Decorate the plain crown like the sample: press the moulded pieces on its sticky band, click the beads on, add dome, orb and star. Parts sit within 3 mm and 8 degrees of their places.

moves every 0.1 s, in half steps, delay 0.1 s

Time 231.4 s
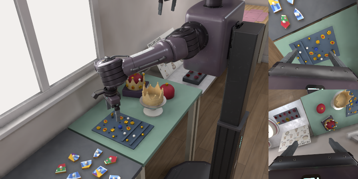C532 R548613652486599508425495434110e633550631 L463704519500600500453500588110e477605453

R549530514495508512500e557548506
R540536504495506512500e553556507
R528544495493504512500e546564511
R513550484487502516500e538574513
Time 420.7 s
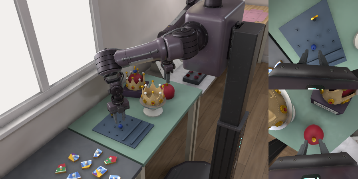C532 R543710607500600500482500598037e590600648 L470727528500600500591500542034e472607473

hold
L502498500
hold
hold
hold
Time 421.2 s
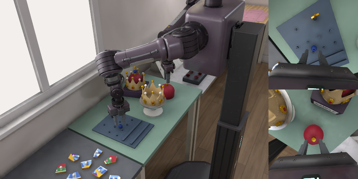C532 R543710607500600500482500598037e590600648 L470728528500600500591500542034e472607473

L502498501
R502500501
hold
L502498500
hold
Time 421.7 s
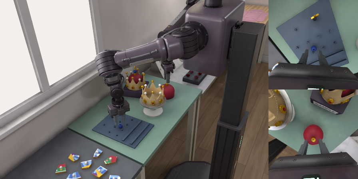C532 R543710607500600500482500598037e590600648 L470728528500600500591500542034e472607473

hold
R502520500
R502538500500500502500
R504536499
R502522500
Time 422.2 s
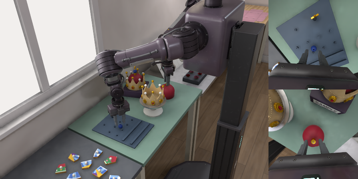C532 R543717608500600500482500598037e589603647 L470728528500600500591500542034e472607473

hold
R502502500
R502500500500500500497
hold
hold
